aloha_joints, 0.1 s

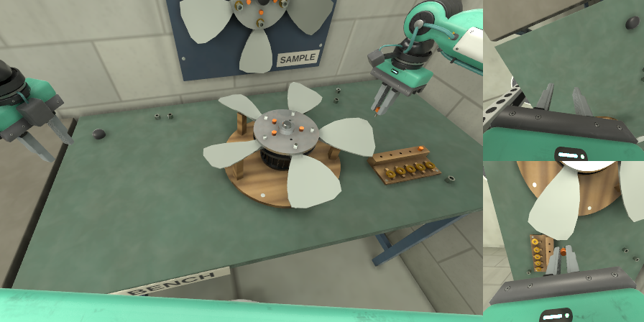R joints 99 52 -92 90 -84 95 -80, 635 -340 171, 0 1 -100, 89 46 0, 11. L joints 115 80 -98 125 -77 101 -59, 423 394 206, 0 0 -100, 97 -25 0, 40. Torso joints 607. Base. Head 3 50. Camera 131 4 532, 64 3 -77, 5 -100 0
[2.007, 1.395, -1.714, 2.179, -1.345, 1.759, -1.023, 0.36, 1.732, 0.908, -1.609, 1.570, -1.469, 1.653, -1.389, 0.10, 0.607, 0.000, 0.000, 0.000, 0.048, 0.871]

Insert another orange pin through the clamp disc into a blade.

[2.007, 1.396, -1.714, 2.180, -1.346, 1.758, -1.023, 0.36, 1.740, 0.810, -1.607, 1.579, -1.451, 1.650, -1.378, 0.00, 0.608, 0.000, 0.000, 0.000, 0.045, 0.872]
